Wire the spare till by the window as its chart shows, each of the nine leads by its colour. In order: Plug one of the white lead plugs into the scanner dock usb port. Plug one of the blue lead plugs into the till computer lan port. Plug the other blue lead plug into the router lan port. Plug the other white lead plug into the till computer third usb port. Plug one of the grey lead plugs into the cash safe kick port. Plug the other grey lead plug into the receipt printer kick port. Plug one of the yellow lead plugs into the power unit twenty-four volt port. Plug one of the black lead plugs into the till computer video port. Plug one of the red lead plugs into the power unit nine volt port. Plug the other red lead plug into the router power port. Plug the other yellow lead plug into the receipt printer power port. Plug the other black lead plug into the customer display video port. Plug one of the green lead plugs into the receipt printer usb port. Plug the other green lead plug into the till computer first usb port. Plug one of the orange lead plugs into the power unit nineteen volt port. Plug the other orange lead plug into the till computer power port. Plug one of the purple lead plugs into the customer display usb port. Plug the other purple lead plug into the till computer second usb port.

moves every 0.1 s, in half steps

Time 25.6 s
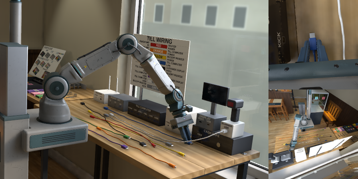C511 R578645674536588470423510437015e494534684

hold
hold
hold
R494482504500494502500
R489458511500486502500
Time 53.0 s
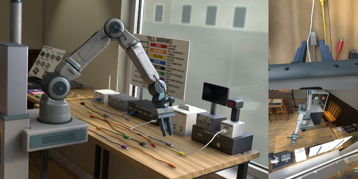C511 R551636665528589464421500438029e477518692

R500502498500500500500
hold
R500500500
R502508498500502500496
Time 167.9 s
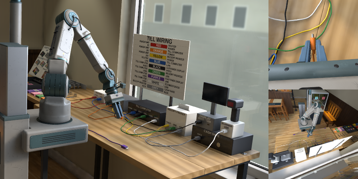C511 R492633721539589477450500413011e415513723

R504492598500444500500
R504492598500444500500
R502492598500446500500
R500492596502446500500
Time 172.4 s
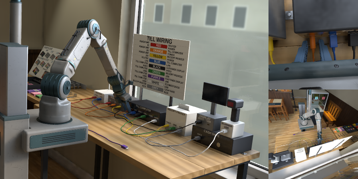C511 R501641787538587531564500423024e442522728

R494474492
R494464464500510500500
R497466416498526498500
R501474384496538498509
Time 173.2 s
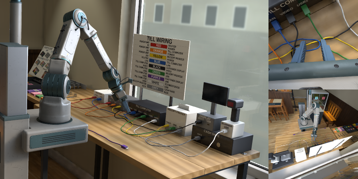C511 R501631747547588507521496402033e426511720

R506496365494548498500
R506498367494550500500e494494494
R504500366494550502500
R502502366494550502500
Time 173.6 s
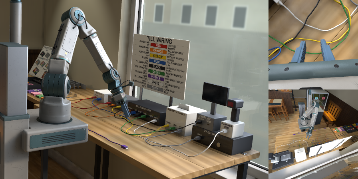C511 R502631718545588487485492401033e424509719

R500500368494550500500
R500500368494550500500
R500502368496550502500
R500502368496550504500
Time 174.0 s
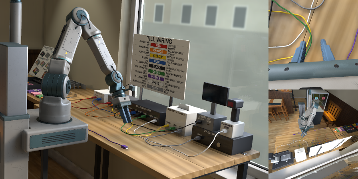C511 R502632689535588469450489414033e429509718

R498500370496550504500
R497502372496548504500
R497506372496544504500
R499512384498536502500
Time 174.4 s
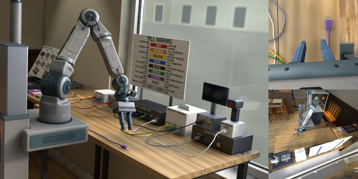C511 R502633662519588457424486436033e444510713

R499514406498526502500
R498514432498516502500
R499510452498510502500
R500506470500506500500
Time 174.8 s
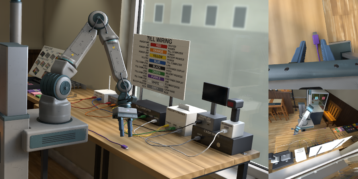C511 R501636648513588454418484446033e456512708

R501502488
hold
R500500500
hold
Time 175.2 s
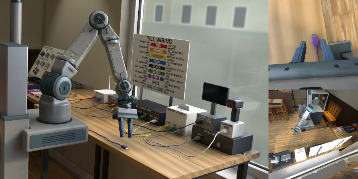C511 R502636647513588455417485446033e457512707

R500506498500500500496
R498518494502502496500
R495528490504502494500
R493534488504502496500
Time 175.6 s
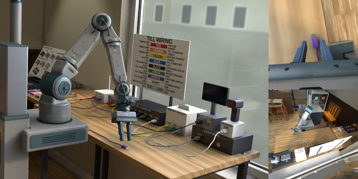C511 R501640645515588456416488447029e461514707

R493532490504502496500
R496524494
R498518498
R498514500
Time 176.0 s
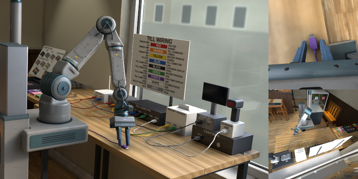C511 R500645644516589457416490447029e466517706

R500510500
hold
R500502500
R500504500500500500470
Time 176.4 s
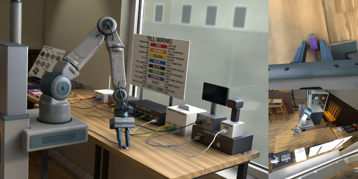C511 R500646644517589457416490447025e467518706

hold
hold
hold
hold
hold
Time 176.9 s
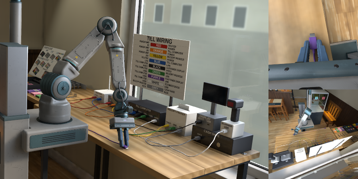C511 R500646644517589457416490447016e467518706

R508482500500492502500
R520460503500482500500
R549440509502468498500
R577432516502454498500
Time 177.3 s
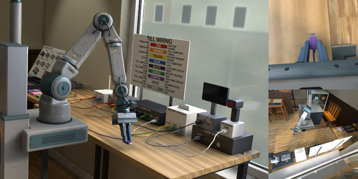C511 R505639645523589460424491436016e462511702

R599442518502446498500
R605460520504444498500
R607470522504446500500
R603470520504448500500
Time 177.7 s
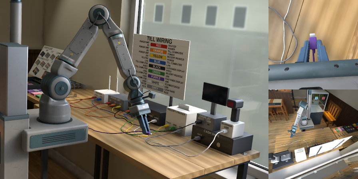C511 R527629650537589474455492411016e461504685

R597470518504450498500
R595470519504450498500e520498401
R597470520504450500500e524508400
R602468524506446500500e532518396
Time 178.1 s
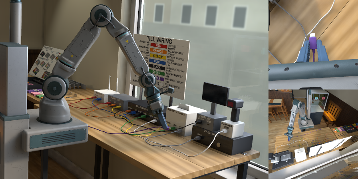C511 R549622654544589491491494401016e465504664

R606468524506444500500
R606472524506444500500
R606480524506444502500
R606486524506444502500
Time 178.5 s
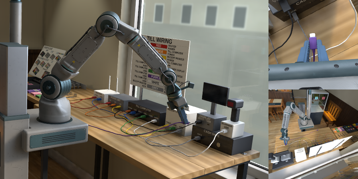C511 R571615659542590512533497406016e475513643

R593500523506450500500
R573518524504460500500
R552528525502472500500
R531532522500484500500
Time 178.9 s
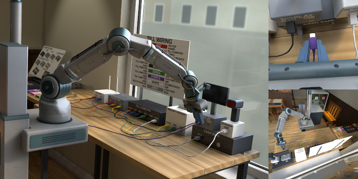C511 R588617664535590527561500420016e488529634

R515524515500492500500
hold
R500502502
hold
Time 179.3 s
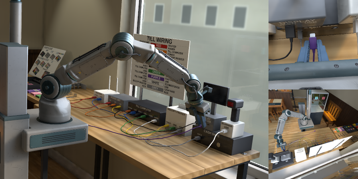C511 R590620666534590528563500423016e491532634

hold
R508498508
R517498515502500500500
R517498517
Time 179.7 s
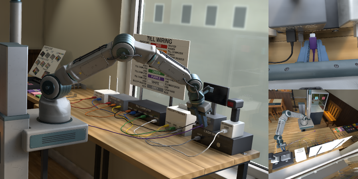C511 R592620668534590529563500423016e492534635

R515498511500500498500
R508500508
R508502506
R508502506
